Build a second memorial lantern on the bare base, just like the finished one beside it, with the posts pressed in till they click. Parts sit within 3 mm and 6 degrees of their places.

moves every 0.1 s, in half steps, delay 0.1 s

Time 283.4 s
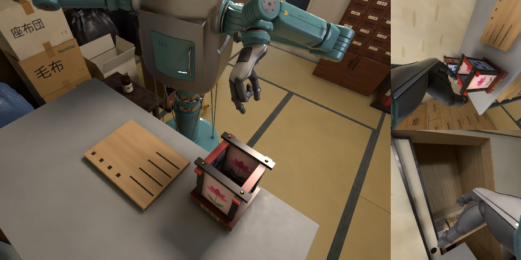C550 R373552404487545412407464496096t515488623i521606624m504606625e358584484 L538598356537587467566501575033t515487625i515420625m507456574e603581405

hold
hold
hold
hold
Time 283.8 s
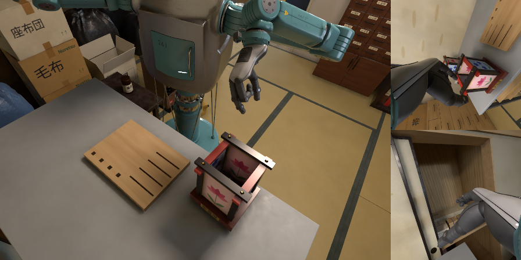C550 R373551404487545412407464496096t515488623i521606624m504606625e358584484 L538598356537587467566501575033t515487625i515420625m507456574e602581405

hold
hold
hold
hold
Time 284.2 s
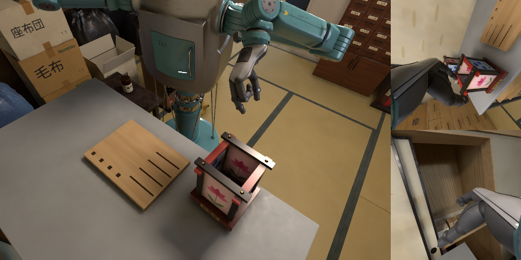C550 R373551404487545412407464496096t515488623i521606624m504606625e358584484 L538598356537587467566501575033t515487625i515420625m507456574e602581405

done
